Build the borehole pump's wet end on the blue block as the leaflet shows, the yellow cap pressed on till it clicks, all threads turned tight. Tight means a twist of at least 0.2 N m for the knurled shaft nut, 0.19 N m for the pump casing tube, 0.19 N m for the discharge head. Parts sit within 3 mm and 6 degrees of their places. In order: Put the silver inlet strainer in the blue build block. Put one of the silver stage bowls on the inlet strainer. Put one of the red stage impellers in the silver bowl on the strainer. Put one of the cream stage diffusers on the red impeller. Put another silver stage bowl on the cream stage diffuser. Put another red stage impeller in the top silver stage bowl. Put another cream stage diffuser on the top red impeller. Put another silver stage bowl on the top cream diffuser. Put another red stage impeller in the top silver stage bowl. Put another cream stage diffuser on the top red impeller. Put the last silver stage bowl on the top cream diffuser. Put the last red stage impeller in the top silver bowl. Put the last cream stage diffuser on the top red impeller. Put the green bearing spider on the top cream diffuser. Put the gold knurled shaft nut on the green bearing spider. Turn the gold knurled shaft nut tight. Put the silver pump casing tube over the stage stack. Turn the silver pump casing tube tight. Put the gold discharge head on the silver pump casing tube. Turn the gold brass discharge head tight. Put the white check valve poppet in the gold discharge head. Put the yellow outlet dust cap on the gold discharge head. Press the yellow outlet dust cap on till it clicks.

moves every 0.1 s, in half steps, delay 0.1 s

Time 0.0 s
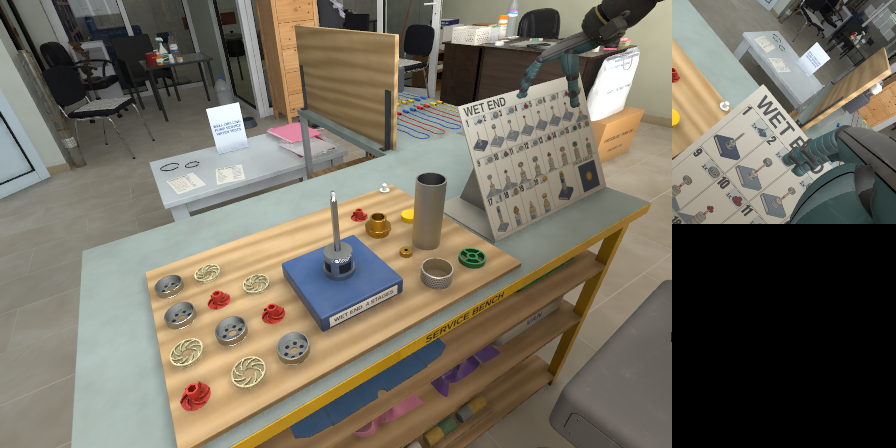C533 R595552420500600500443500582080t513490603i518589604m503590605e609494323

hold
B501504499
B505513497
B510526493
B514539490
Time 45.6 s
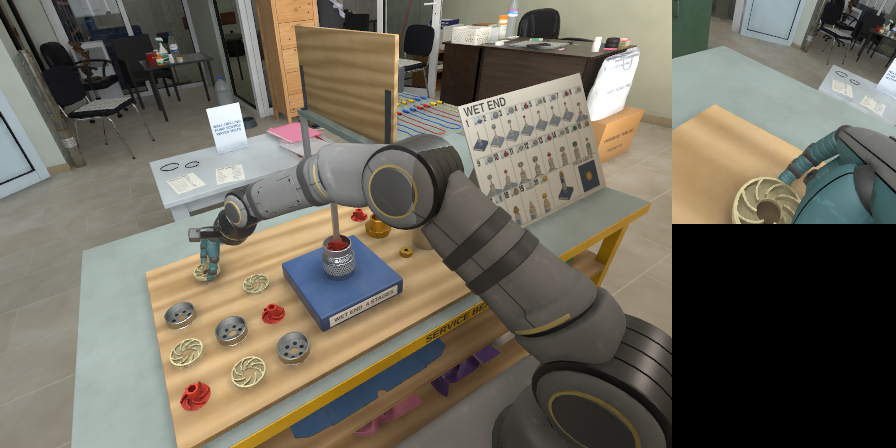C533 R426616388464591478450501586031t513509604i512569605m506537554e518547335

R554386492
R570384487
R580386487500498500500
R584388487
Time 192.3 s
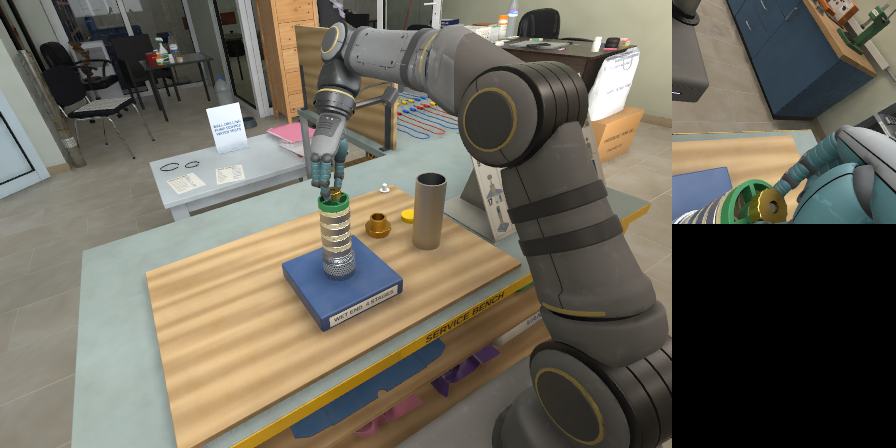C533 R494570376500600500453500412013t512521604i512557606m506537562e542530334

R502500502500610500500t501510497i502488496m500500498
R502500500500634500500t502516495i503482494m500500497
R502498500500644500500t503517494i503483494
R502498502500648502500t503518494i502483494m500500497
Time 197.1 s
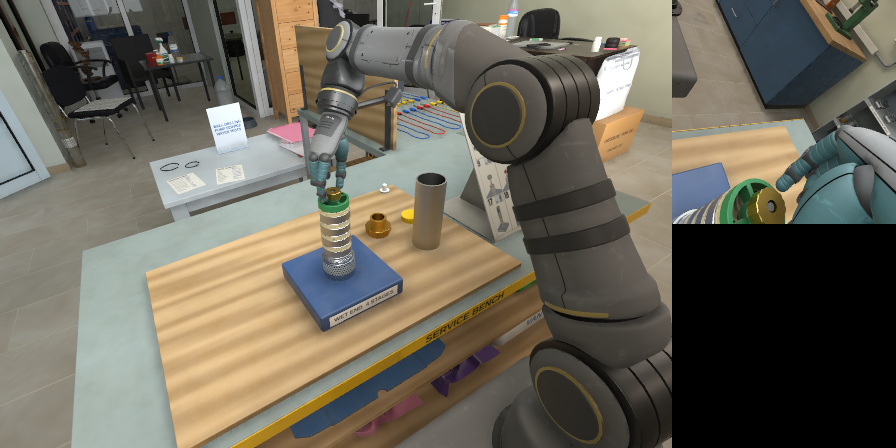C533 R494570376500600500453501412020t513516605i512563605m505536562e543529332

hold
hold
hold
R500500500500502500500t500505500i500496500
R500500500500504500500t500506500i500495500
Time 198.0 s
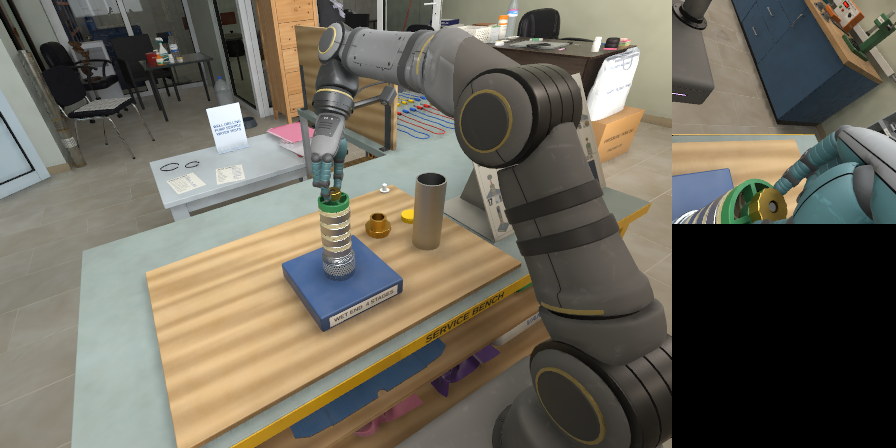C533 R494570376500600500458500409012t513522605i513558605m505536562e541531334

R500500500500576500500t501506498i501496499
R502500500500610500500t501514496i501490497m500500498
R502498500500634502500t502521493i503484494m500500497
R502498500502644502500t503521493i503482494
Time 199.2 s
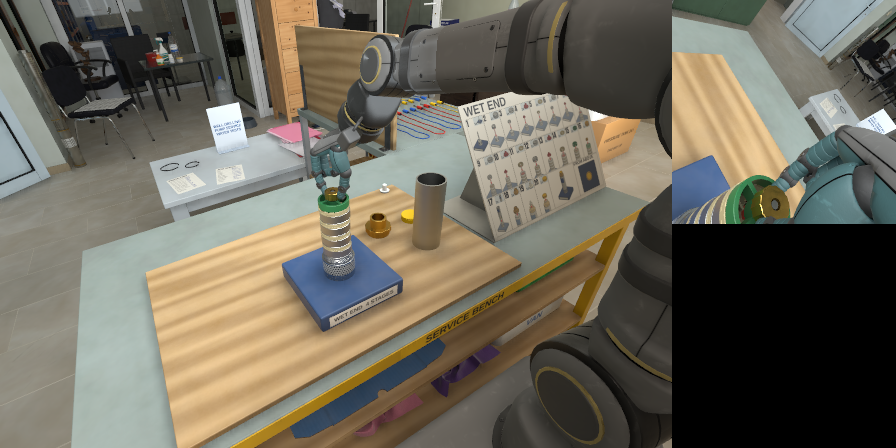C533 R494571376501600498433502574009t511525604i514556606m505537555e557517294

R498500502502638498500
R500498502504642498500t504518494m500501499
R500496504504646498500
R500496504504650498500e456524638
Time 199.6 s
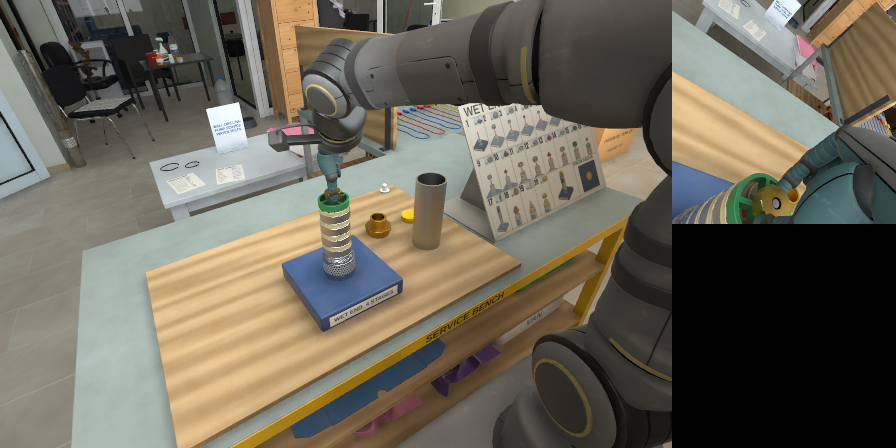C533 R494571375500600497501503600009t513525604i512557605m505537554e553517296

R500496504504650498500
R500498504504650498500
R500498504502622496500
R502498502502578496500
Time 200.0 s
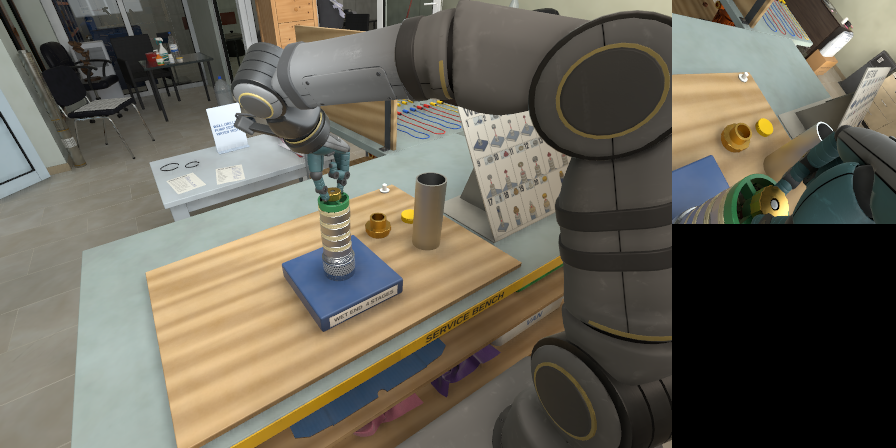C533 R494571376498600499574502567009t514525604i512556605m505538553e545521318

R502498502
hold
hold
hold
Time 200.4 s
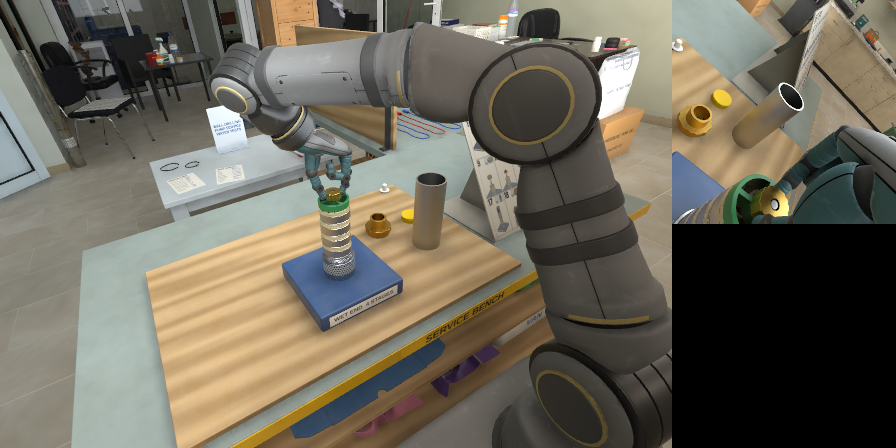C533 R494571376500600500592500539009t514524604i512556605m505538553e540526325

R502498502500496500500t501513496i502487496
R502496502500490500500t500504499i500496499
R502496502500476500500t500499500i500501500
R502494502498458500500t500499500i500501500
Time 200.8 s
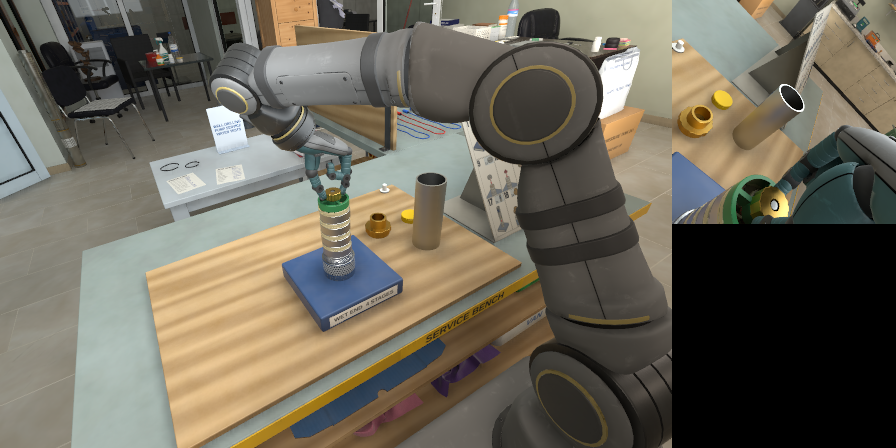C533 R494571376500600500591500542011t514523605i512557605m505538553e540526325

R502494502498424500500t500499500i500502500
R502496500500392500500t500498500i500502500
R502498500500366500500t500494500i500506500m500500502
R502500498500356500500t499493500m500499505
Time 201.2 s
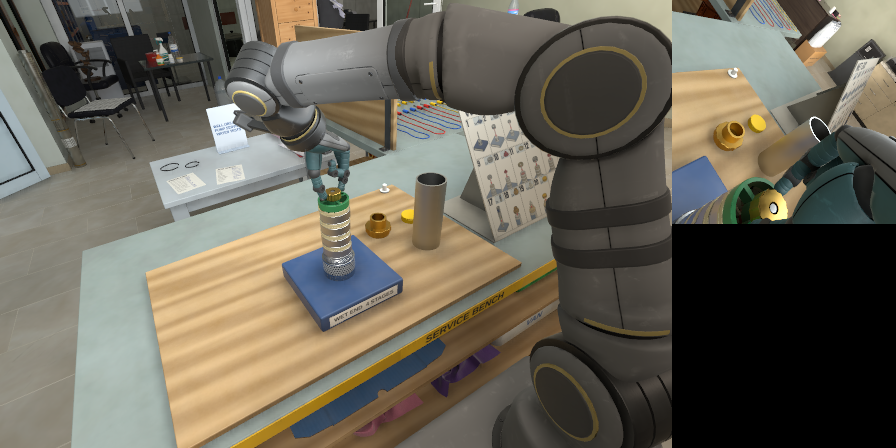C533 R494570376499600499565501576015t514521605i512559605m505538553e545521317

R502502500500352500500i501502500m500499506
R502500500500352500500t499498500m500499506
R502496504502356502500i500499500m500500505
R502492506504360504500
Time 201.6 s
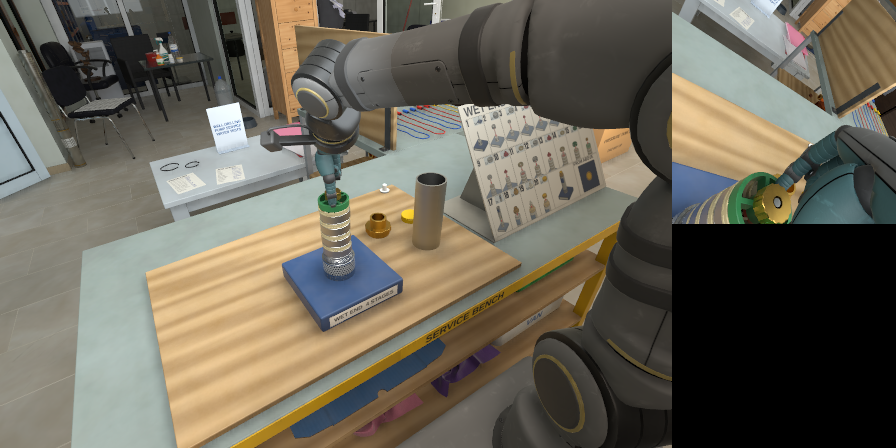C533 R494571375501600497489503599021t513515605i513563605m505536560e553517296

R500492506504362506500t500501500
R500494506504364504500
R500498506502360504500
R498498504502356502500
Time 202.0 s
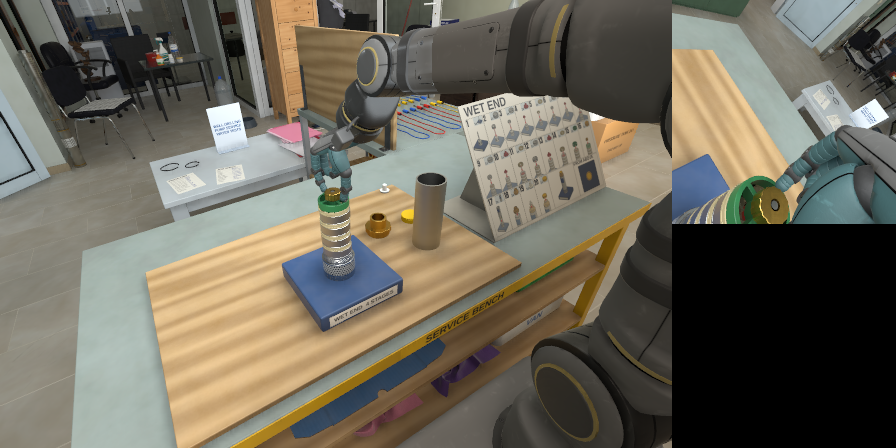C533 R494570375501600499424502565021t513516605i512563605m505536562e556517294

R498498504500352504500
R498498502500350504500
R498500502500348504500
R500500502500350502500
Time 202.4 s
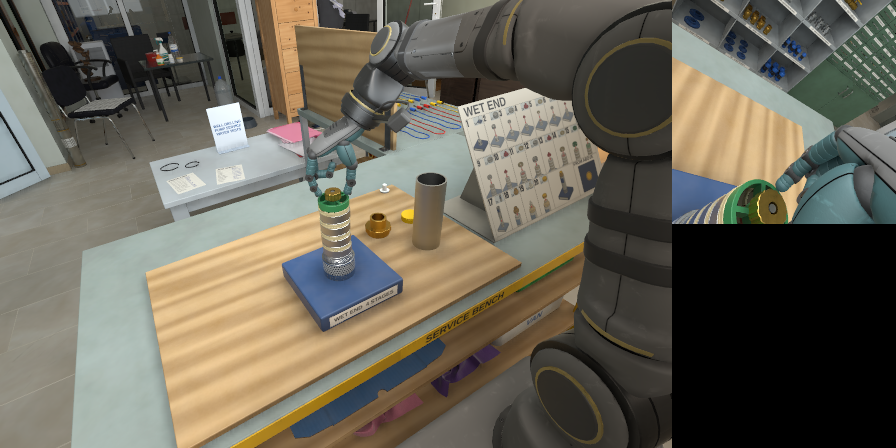C533 R494570376501600500401501489021t513516605i512563605m505536562e553518309

R500500502500350502500
R502500502498350500500
R502500502498380500500
R502500500498424500500
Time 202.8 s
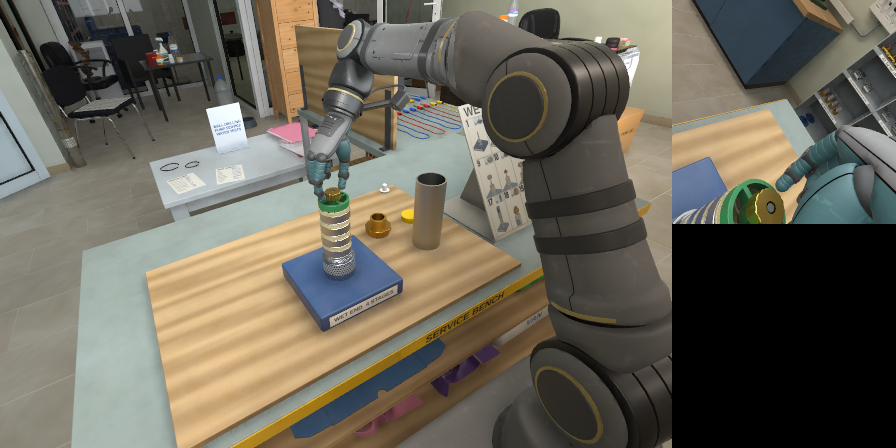C533 R494570376500600501441501419021t513516605i512563605m505536562e545526328

hold
hold
R502500500
hold
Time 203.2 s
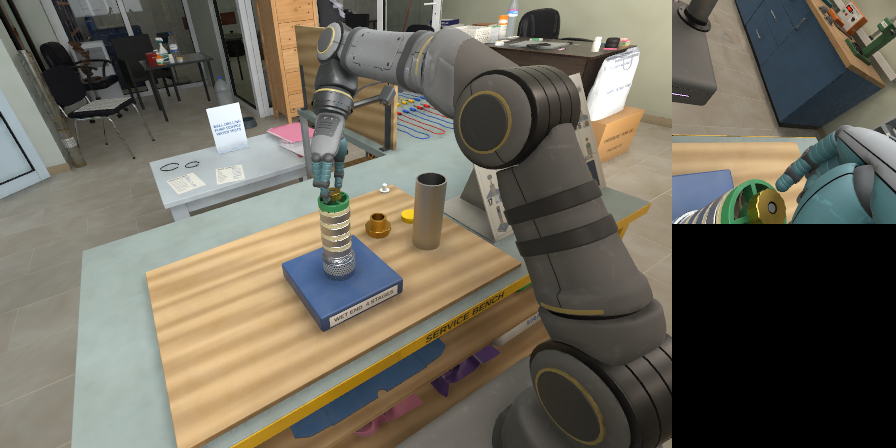C533 R494570376500600500462500408021t513516605i512563605m505536562e541531335

Rt500504500i500497500
R500500502500504500500t500506500i500495500
R500500502500506500500i500495500
R500502502500508500500t500506500i500495500
R502502500500512500500t500505500i500495500
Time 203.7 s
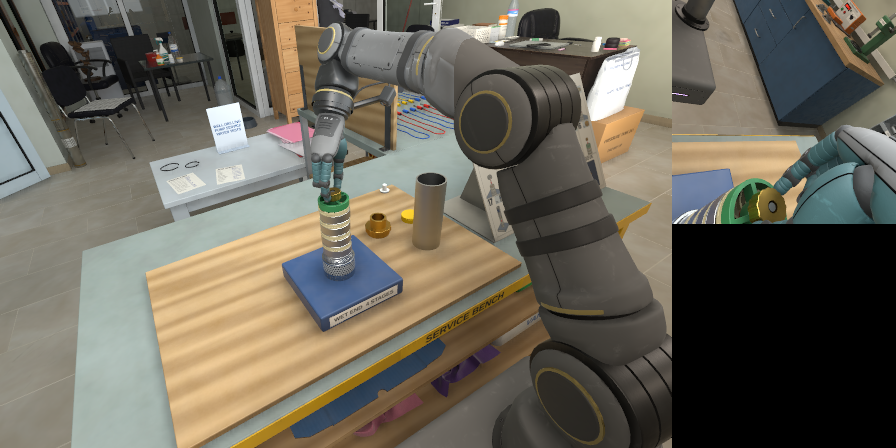C533 R494570376500600500460500408013t513521605i513558605m505536562e541531335

R502502500500526500500t499500500i500495500
R502500500500544500500t500505499i501495499
R500500500500580500500t502512496i502489496m500500498
R500500502500612500500t503520493i503483494m500500497
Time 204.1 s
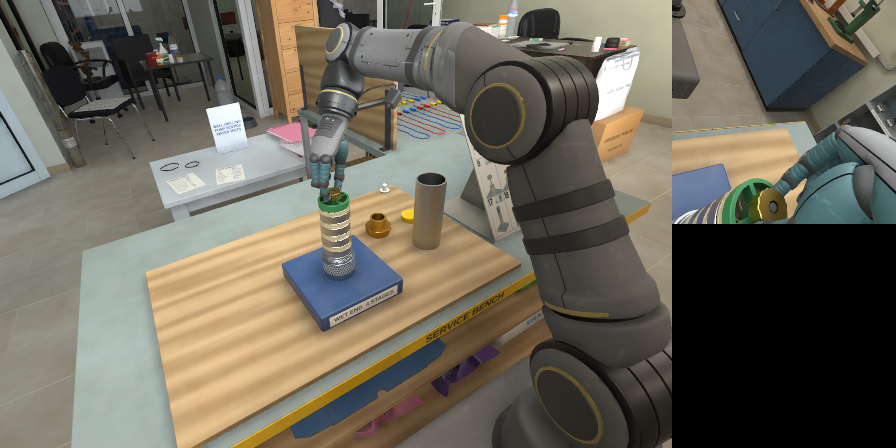C533 R494570376500600500446500416011t512522605i513556606m505536562e543529333

R502500500500634500500t503520493i502483494
R502498500500644500500m500500497
R502498500500648502500i502483494m500500497
R502498500500648502500
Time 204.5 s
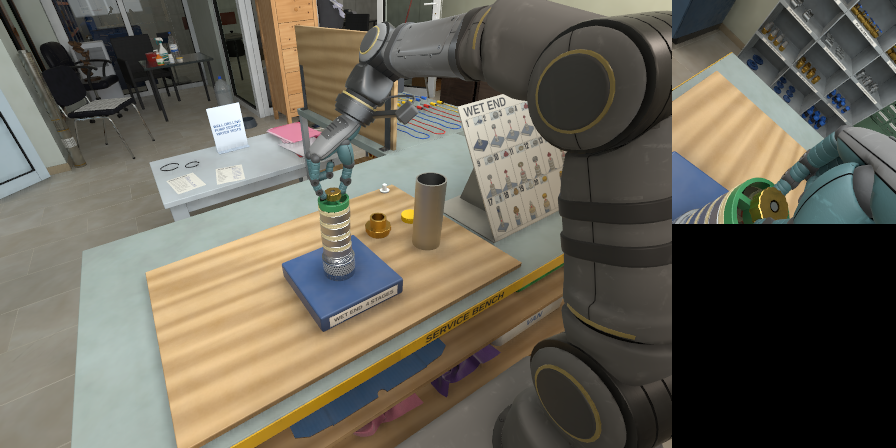C533 R494571376501600500404501473010t512523604i513555605m505537558e550521318

R502498500502648502500m500500497
R502498500502648500500
R500498500502644500500
R500498500502640502500t504518494m500500498
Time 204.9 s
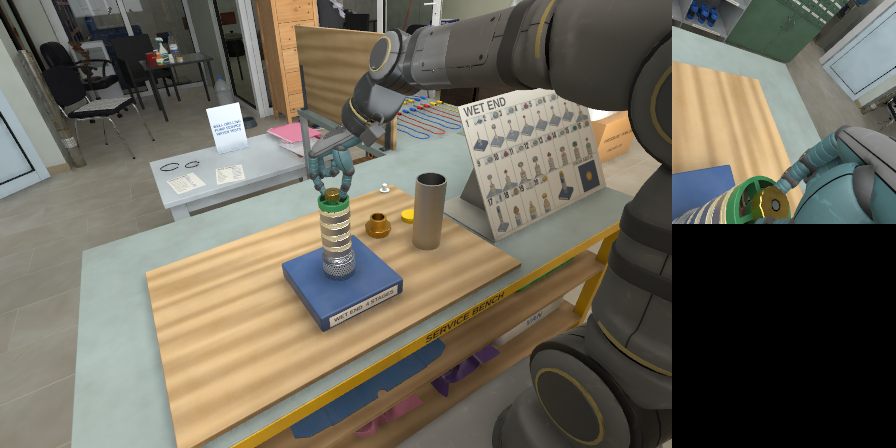C533 R494571376501600499415502553009t512524604i513556605m505537555e556517299

R498498500502636500500e483502465
R498500500502634500500
R498500502502638498500t504517495m500501499
R500498502504642498500
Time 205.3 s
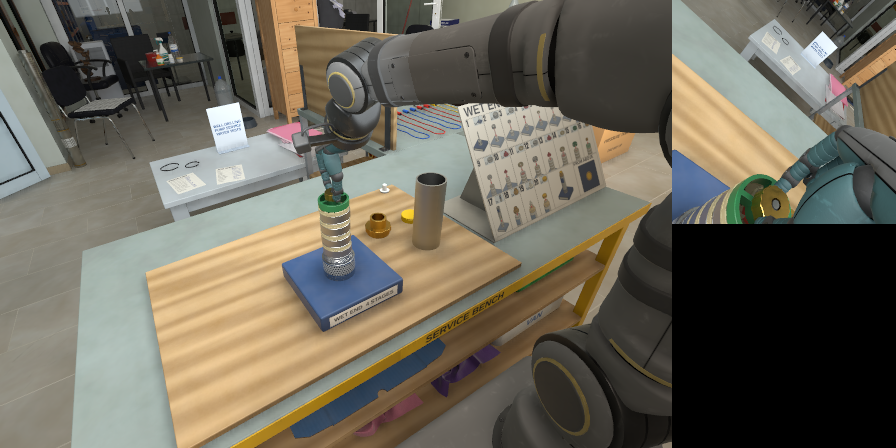C533 R494571376500600498474502597009t512525604i513557605m505537554e555517292

R500498504504648498500
R500496504504650498500
R500496504504650498500
R500498504504648498500
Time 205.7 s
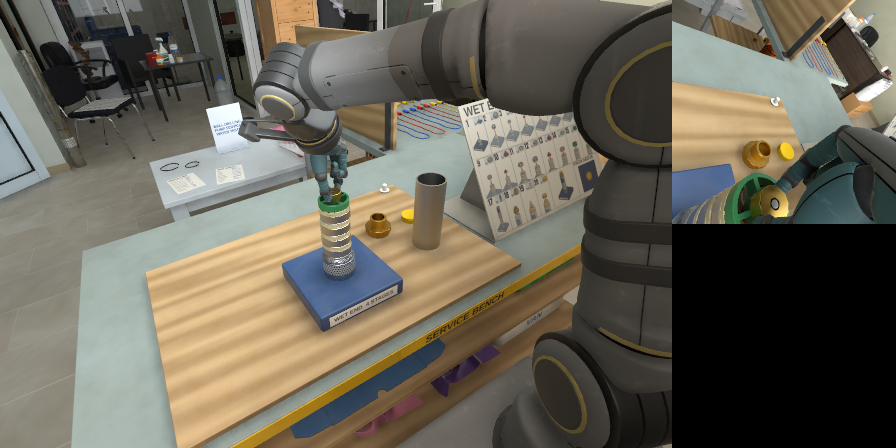C533 R494571376499600498552502585010t513524604i513556605m505538553e550518307

R500500502502618496500
R500500502502574496500
hold
hold
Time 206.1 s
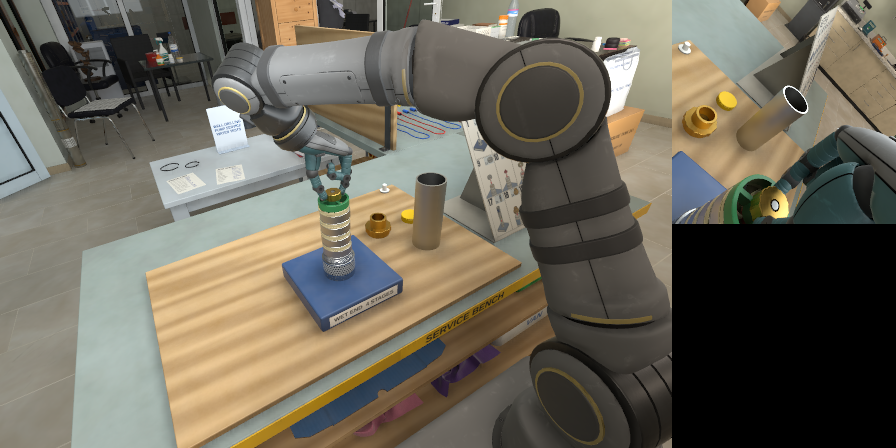C533 R494571376499600500591501541010t513524604i513556605m505538553e541525325

hold
R502498502
Rt502512497i501488497
R502498502498496500500t500503499i500497499
R502498502498488500500t500499500i500501500
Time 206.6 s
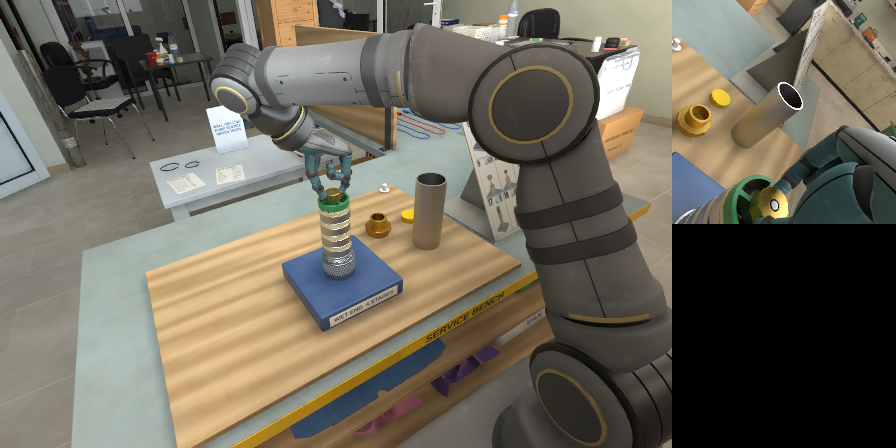C533 R494571376500600500592500539010t513524604i513556605m505538553e540526326

R502496502500474500500t500499500i500502500
R500496500500452500500t500499500
R500496500500418500500t500498500i500502500
R502496500500390500500t500494500i500505500m500499502
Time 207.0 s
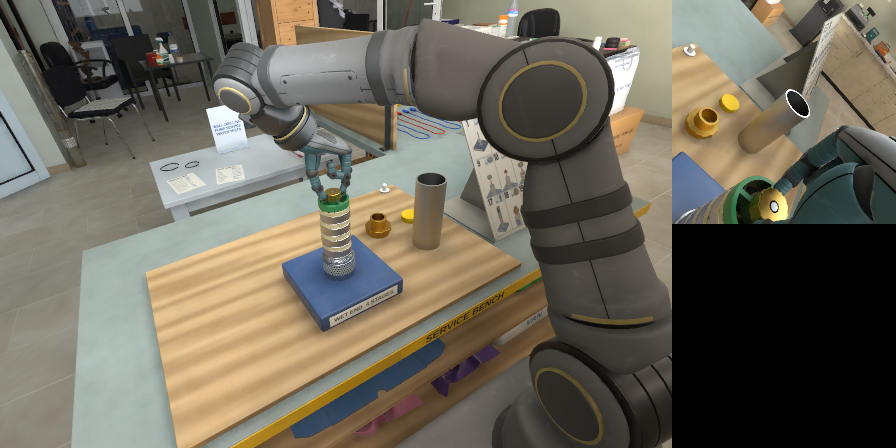C533 R494570376500600500587500550013t513522605i513558605m505538553e542524323

R502498500500370500500t500494500m500500505
R502500500500362500500t500496500m500500505
R500502500500360500500i500501500m500500505
R500498502502360500500m500500505
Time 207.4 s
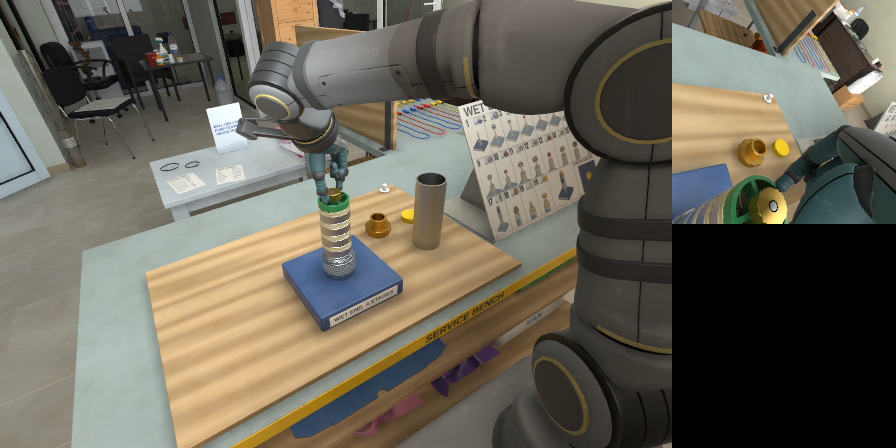C533 R494570376500600499539501592021t512516605i513563605m505537557e550518306

R502496504502362502500m500499504
R502494506504364504500
R502494506504366504500m500500501
R500494506502366504500
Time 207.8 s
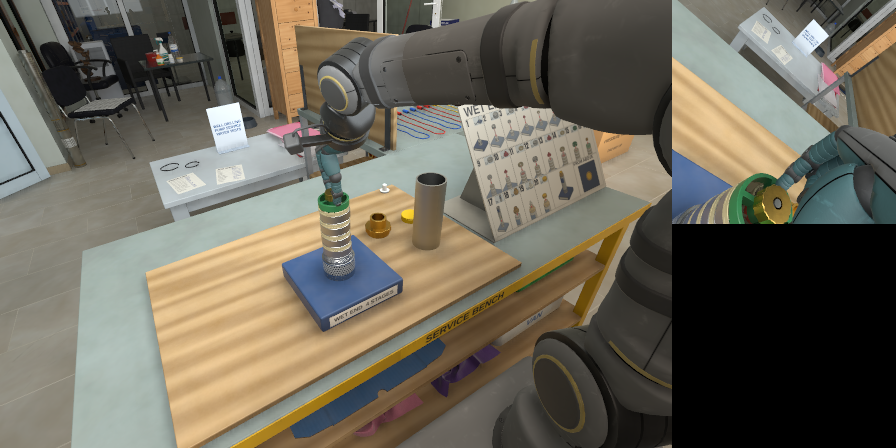C533 R494571375501600498464502593021t512516605i513563605m505536562e554517292

R498496504502364502500
R498498504502360502500
R498498504502358504500
R498498502500356504500
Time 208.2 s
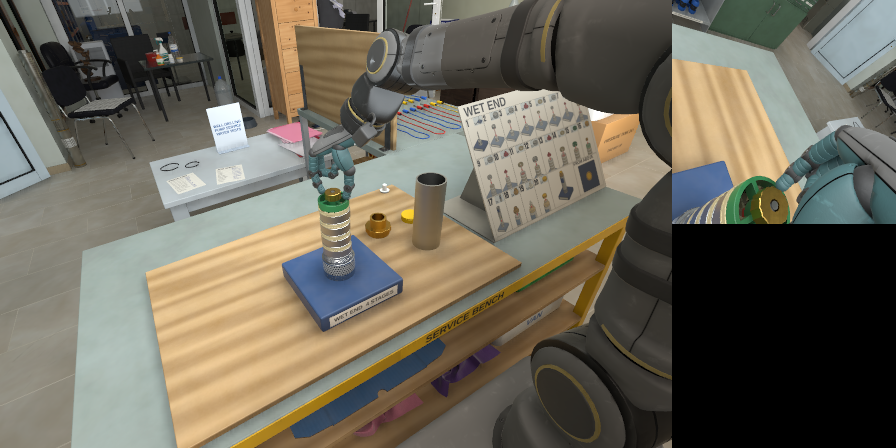C533 R494570376502600499410502544021t512516605i513563605m505537562e556517299

R498500502500356504500
R500500502500356502500
R500500502500358502500
R502500502498366500500
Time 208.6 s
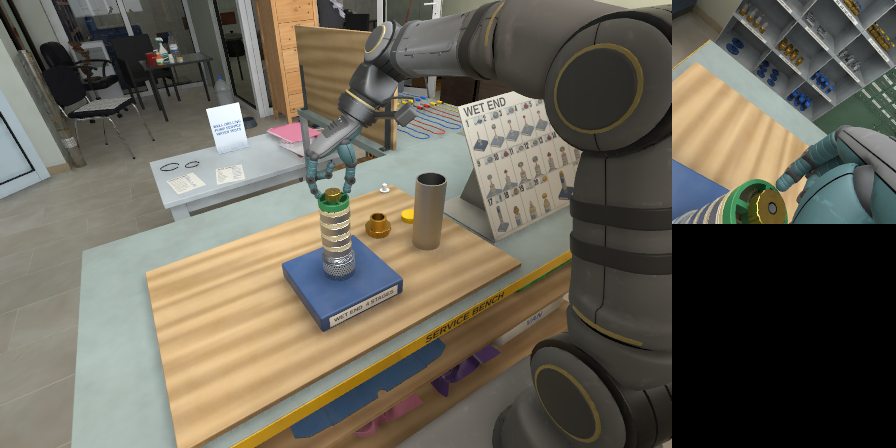C533 R494570376501600500406501467021t512516605i513563605m505537562e550520317

R502500502498404500500
R502500500498446500500
hold
hold
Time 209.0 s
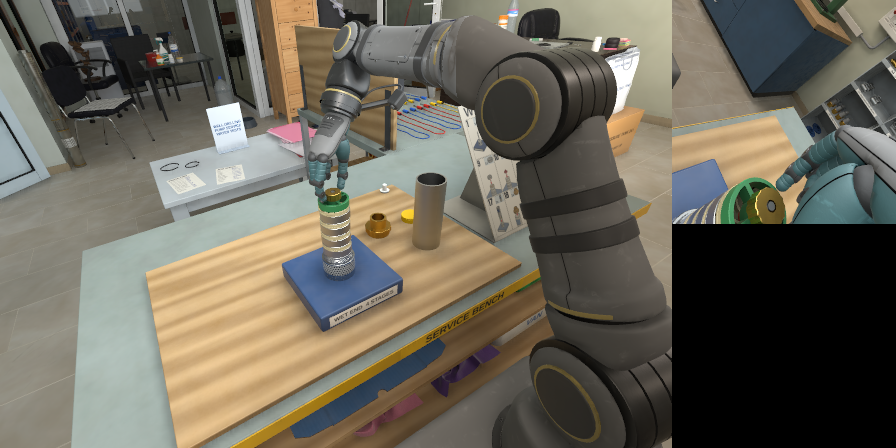C533 R494570376500600500441500419021t512516605i513563605m505537562e544528331

hold
hold
R500500502500502500500t500506500i500496500
R500500502500504500500
R502502502500508500500i500496500
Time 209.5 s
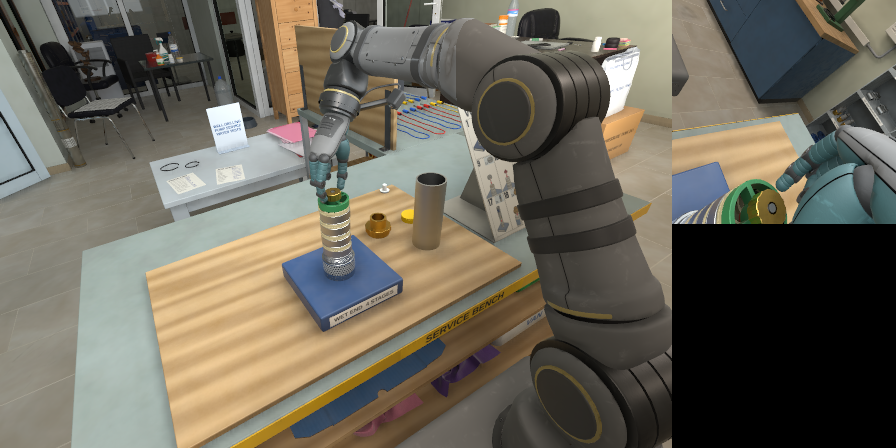C533 R494570376500600500443500418020t512517605i513562605m505537562e544528331

R502502500500512500500t500505500i500496500
R502502500500524500500t500499500i500496500
R500502500500542500500t500499500i500495500
R500500500500576500500t501505499i500497500
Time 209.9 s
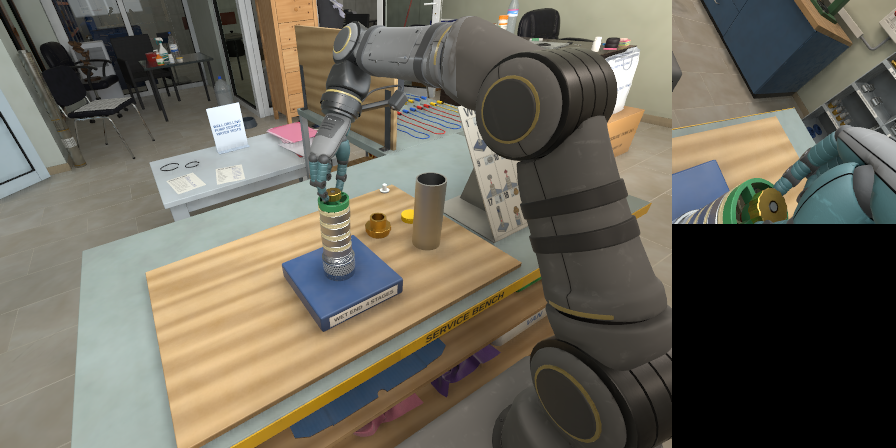C533 R494570376500600500438500422013t512521605i513558605m505537562e545527330

R500500500500608500500t502513497i502490497m500500498
R502498500500632500500t502520494i502484494m500500497
R502498500500644500500t502520494i502484494
R502498500500648502500t503520494i502484495m500500497
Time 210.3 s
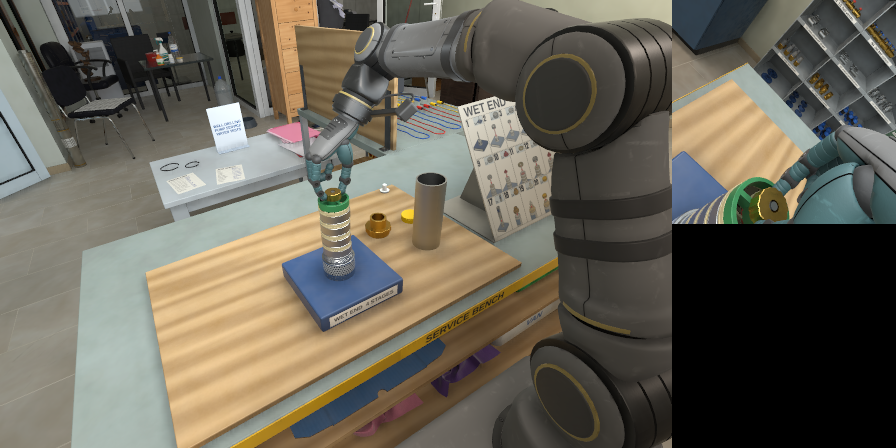C533 R494571376501600500408501462010t511523604i513555605m505537561e550521318

R502498500502648502500t504519494
R502498500502646502500m500500497
R500498500502644502500i503483494
R500498500502640502500e495502434
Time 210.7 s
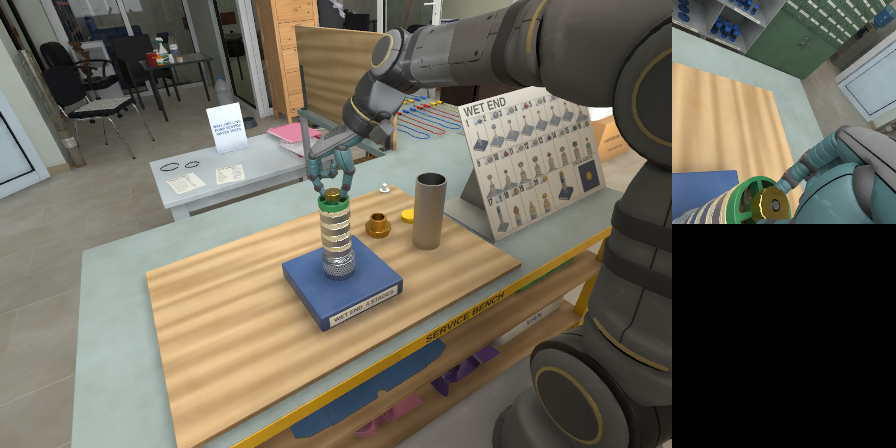C533 R494571376501600499409502542009t511524604i513556605m505537557e556517300

R498498500502638500500t504517495m500500498
R498500500502638498500
R498500500502642498500
R498498502504646498500t505516495m500501498
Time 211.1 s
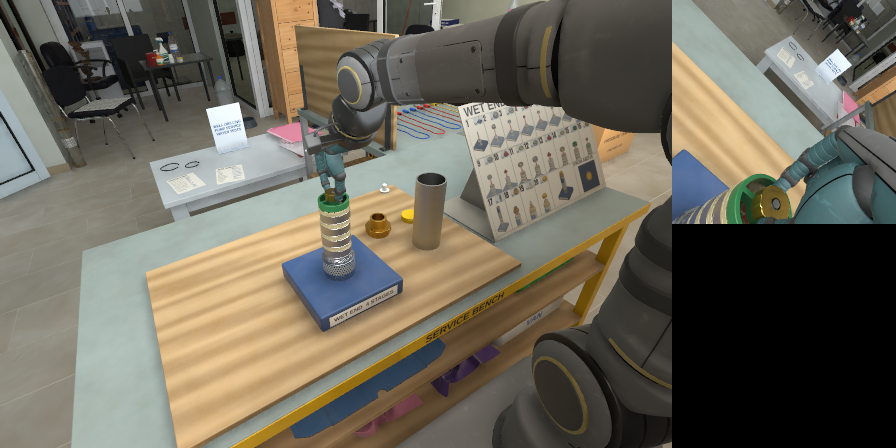C533 R494571376500600498464502593009t511525604i514557605m505537555e554517292

R500496504506650500500
R500496504506652500500
R500496504504650500500
R500498504504618498500
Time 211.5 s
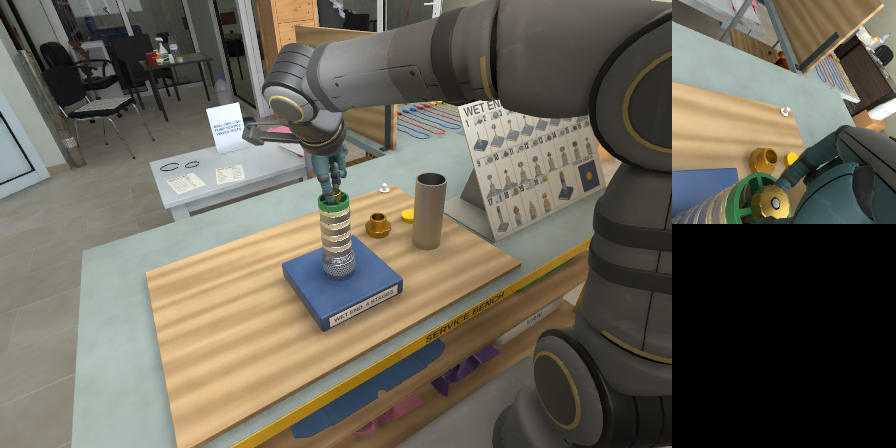C533 R494571375499600498543502590009t511525604i514557605m505538553e550518307

R500498504502574496500
Rt506517494
hold
hold
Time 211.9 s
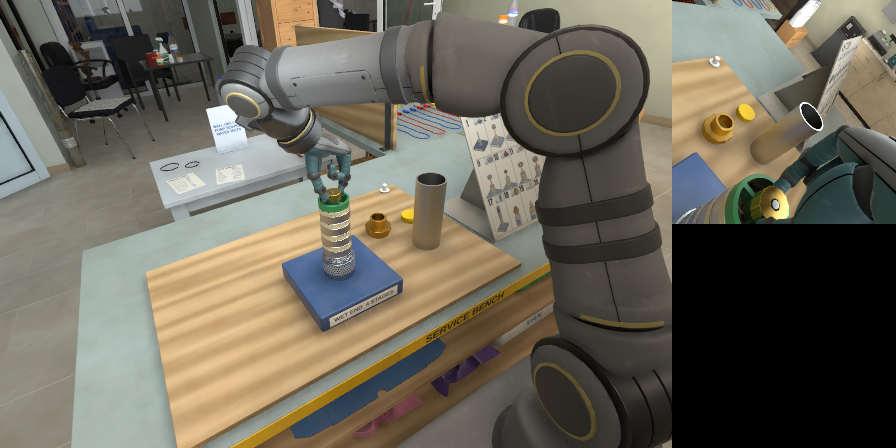C533 R494571376499600500582500558010t511524604i514556605m505538553e544523322

hold
R500496502500496500500t503512497i500488497
R500496502500490500500t501503499i500497499
R500494502500476500500t500499500i501501500
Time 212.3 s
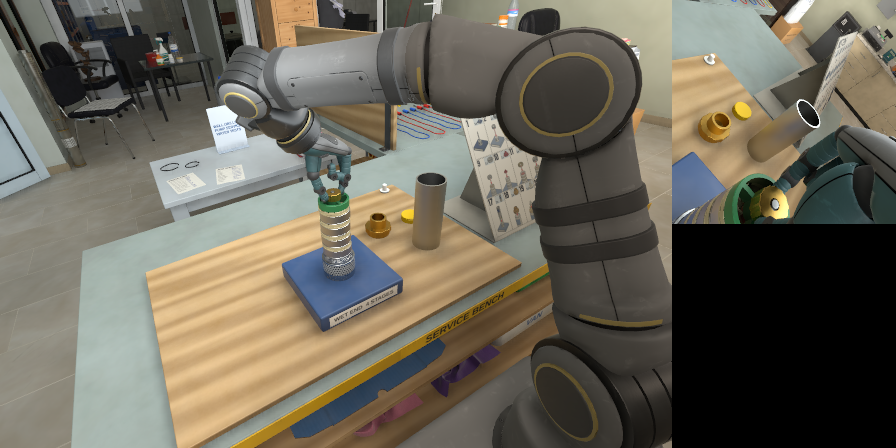C533 R494571376500600500582500557010t512524604i514556605m505538553e544524322

R502494502498458500500t500499500i501501500
R502494502498428500500t500498500i501501500
R502496502500400500500t500498500i500502500
R502498500500380500500t500494500i500505500m500499502
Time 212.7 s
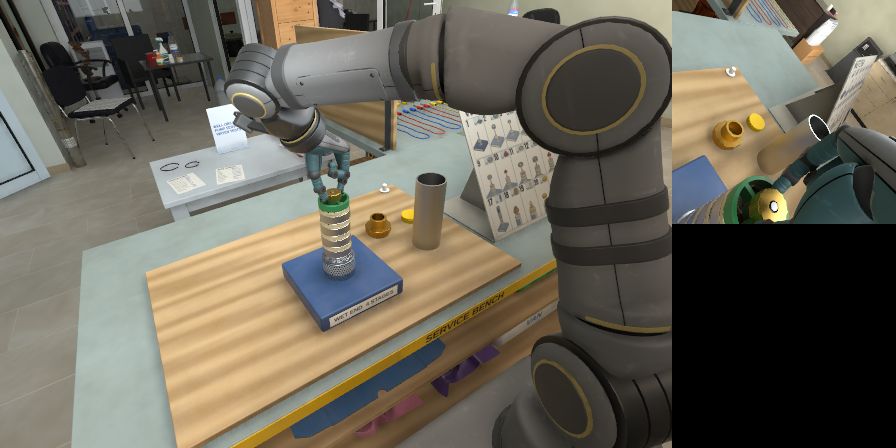C533 R494570376499600500569501572014t512522604i514559605m505538553e547521317

R502500500500372500500t500494500i499505500m500500505
R502500500502370500500i499502500m500500505
R500498504502368502500t501498500m500500505
R500494504504368502500m500500504
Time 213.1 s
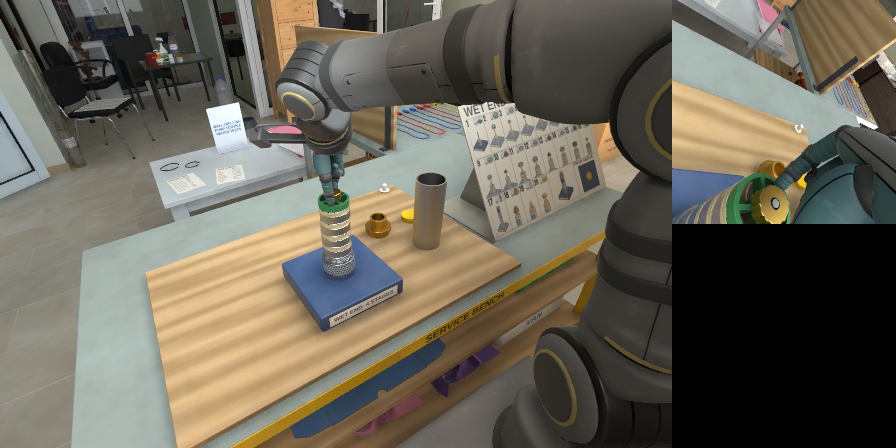C533 R494571375500600498508502600021t512516604i513563605m505537557e552517297

R500494506504368502500m500499504
R502496506504368502500
R500498506502366502500
R500498504502366502500
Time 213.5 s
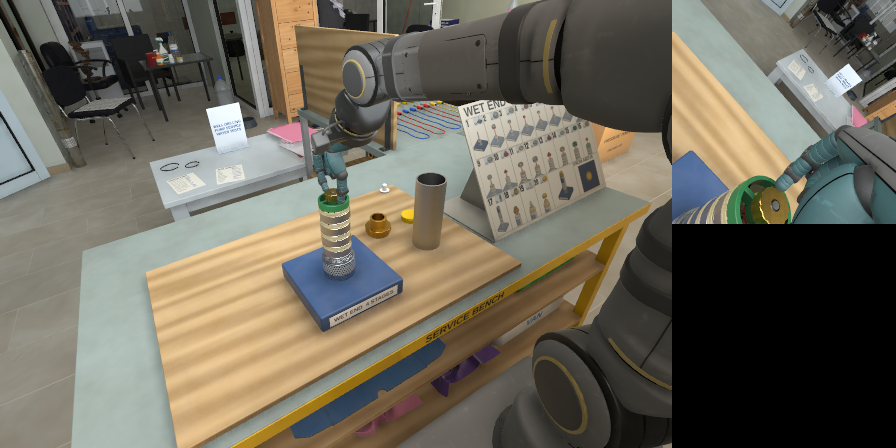C533 R494570375501600499440502580021t513515604i513562605m505536562e555517292

R498498504500364502500
R498498502500364504500
R498498502500364504500
R498500502500366504500
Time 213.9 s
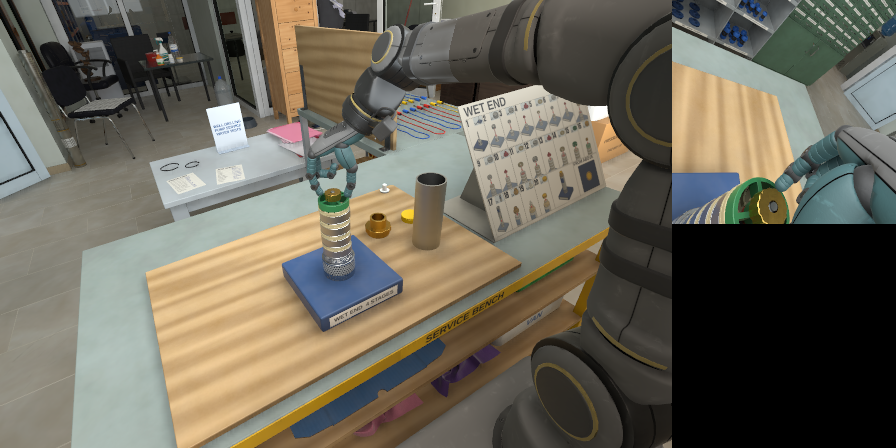C533 R494570376502600499402502518021t513515604i513562605m505536562e554517304

R500500502500366502500
R502500502500366500500
R502500502500374500500
R502500500498408500500
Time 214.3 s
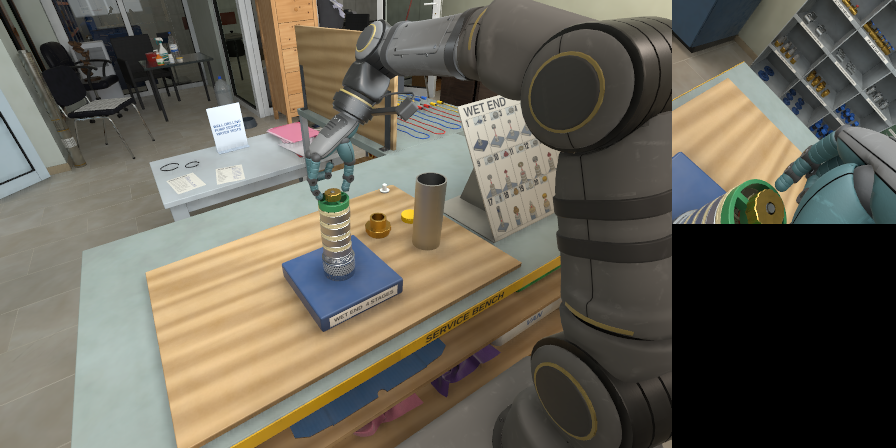C533 R494570376500600501416501447021t513515604i513562605m505536562e549523322

R502500500
hold
hold
hold
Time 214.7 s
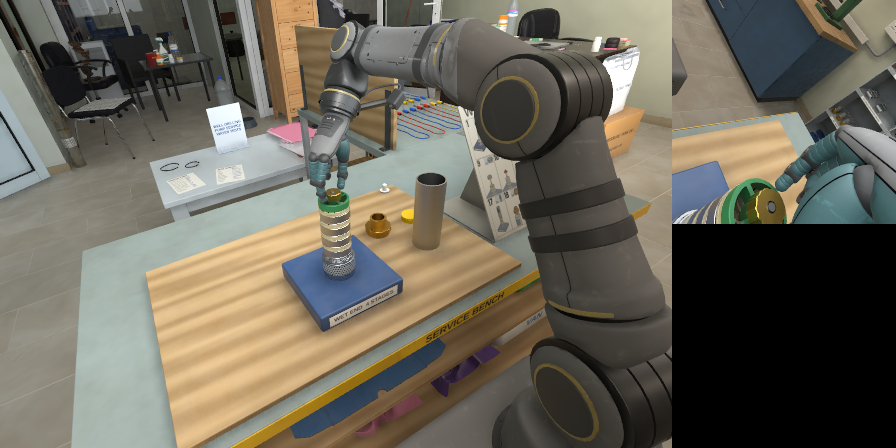C533 R494570376500600500443500418021t513515604i513562605m505536562e545528332

hold
R500500502500502500500t500505500i500496500
R500500502500504500500
R500502500500508500500t500505500i500495500
R502502500500512500500t500504500i500496500
R502502500500524500500t500504500i500496500
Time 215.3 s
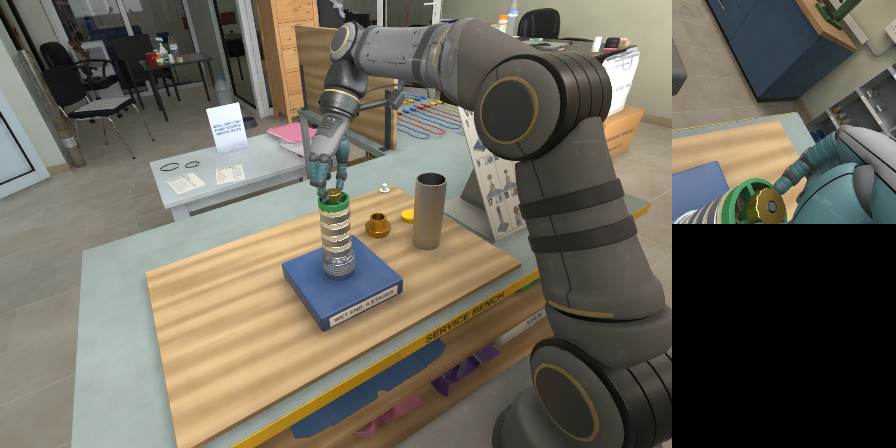C533 R494570376500600500442500419015t513520604i513559605m505536562e545528331

R500502502500542500500t500500499i500499500
R500500500500576500500t501507498i501493498m500500499
R500500500500610500500t501514496i502486496m500500497
R502500500500634500500t502518495i503482494
